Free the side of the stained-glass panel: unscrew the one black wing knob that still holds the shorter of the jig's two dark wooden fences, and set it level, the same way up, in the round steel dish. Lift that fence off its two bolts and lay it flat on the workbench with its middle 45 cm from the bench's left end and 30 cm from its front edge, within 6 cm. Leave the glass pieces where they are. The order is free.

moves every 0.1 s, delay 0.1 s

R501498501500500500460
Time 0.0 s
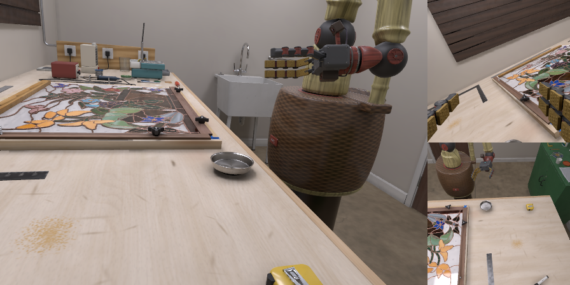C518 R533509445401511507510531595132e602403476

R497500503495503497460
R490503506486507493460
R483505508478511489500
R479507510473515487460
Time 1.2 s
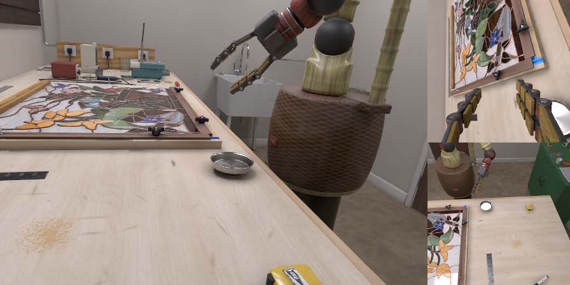C518 R509520452437571530575566501064e585393494

R473512510472535492500
R472513511472537493500
R472514512473538494500
R471514512475539495500
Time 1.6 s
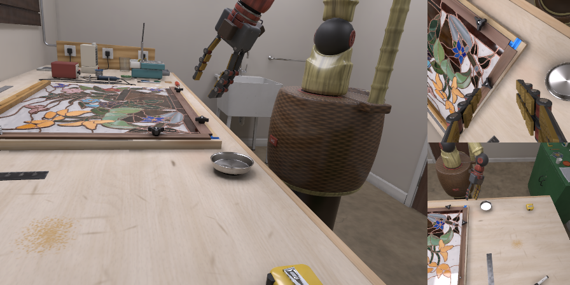C518 R495527457466591523561540432064e572394498

R471515511477540495500
R470516511479542495500
R470517511481543494500
R469517511483543494500
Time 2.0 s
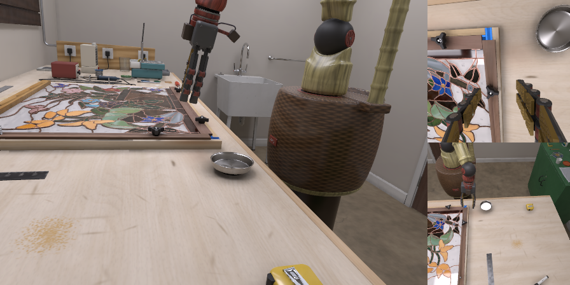C518 R481535460485598508509510401064e558398501

R470517511486543495500
R471517511490542494500
R475516510494538495500
R478514509497532496500
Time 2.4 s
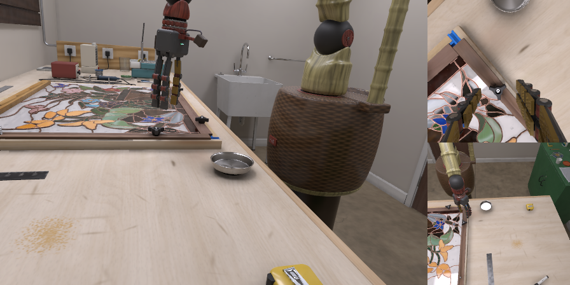C518 R468543464496600499450497413064e543406502

R483511508500525497500
R488507506501519498500
R494504504501512499500
hold
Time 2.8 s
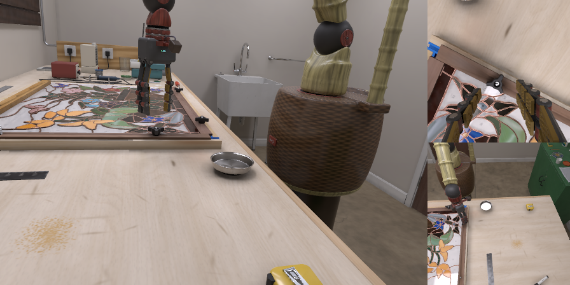C518 R462547466500600500427500432064e537411501

hold
hold
hold
hold
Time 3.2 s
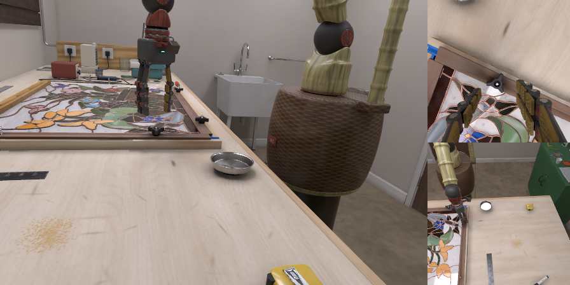C518 R463547466500600500427500432064e537411501

R500498502
R501497502
R501497502
hold
hold
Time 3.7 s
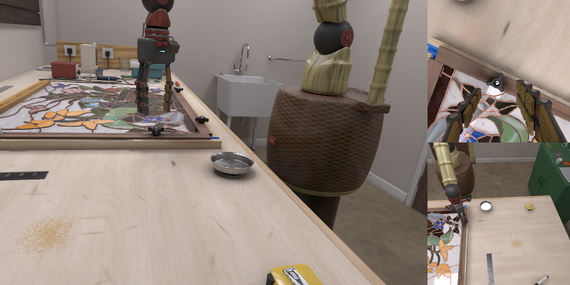C518 R462547466500600500427500432064e537411501

R503511503
R506524505
R506530506500501500500
R503525504
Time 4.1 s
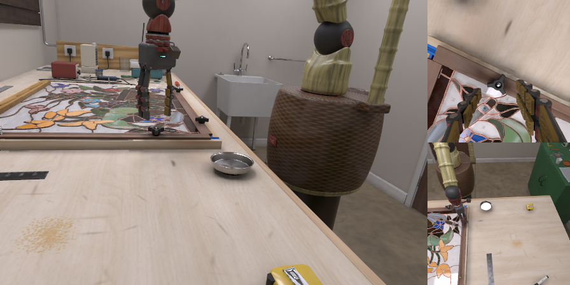C518 R464554467500600500427500432064e534415500

R502518502
R502512501
R501505501
R501500501
